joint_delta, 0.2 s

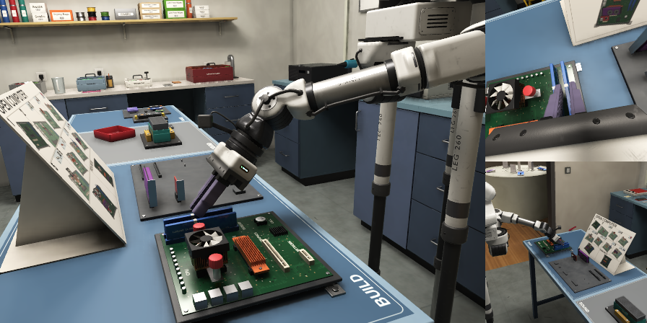R joints -89 104 99 120 116 44 -52, 752 229 59, 67 7 -74, 10 -100 -1, 13. Torso joints 639. Base. Camera 805 848 335, -21 -93 -30, -97 23 -5

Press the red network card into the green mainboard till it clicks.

R510516474510497542449505
